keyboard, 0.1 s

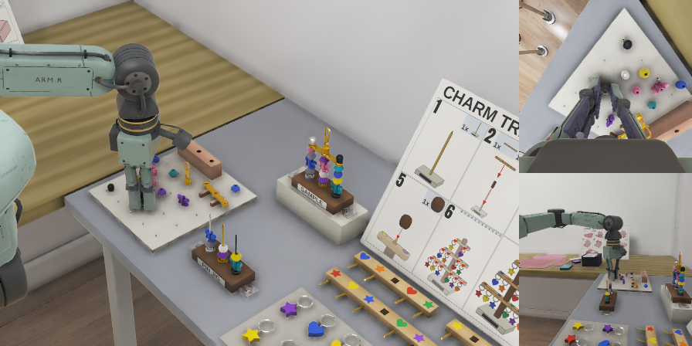R -176 907 1118, 0 100 1, 13 -1 99, 15. Base. Camera 935, 2 61 79, 100 -2 0

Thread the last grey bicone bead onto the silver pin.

> x5
